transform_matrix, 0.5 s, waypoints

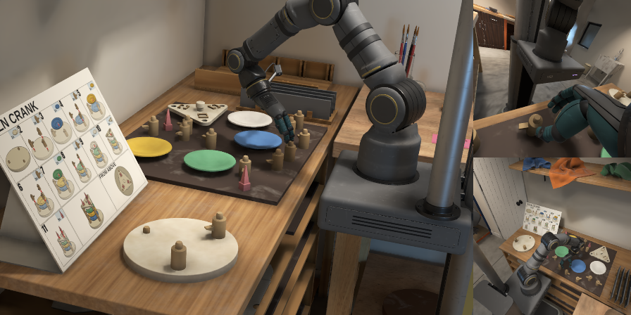R 324 -148 945, -33 -23 -91, -59 81 0, 39, tips 13 13 105, 17 65 106, 3 65 105. Base. Camera -5 1542 1589, 24 -89 -39, -96 -28 6
matrix: -0.741 -0.585 -0.330 0.324 -0.536 0.811 -0.235 -0.148 0.405 0.003 -0.915 0.945; gripper: 0.039; thumb: 0.013 0.013 0.105; index: 0.017 0.065 0.106; middle: 0.003 0.065 0.105
base: 0.000 0.000 0.000

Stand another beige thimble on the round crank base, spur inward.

matrix: -0.741 -0.586 -0.329 0.311 -0.536 0.811 -0.235 -0.158 0.404 0.002 -0.915 0.901
base: 0.001 -0.001 0.000
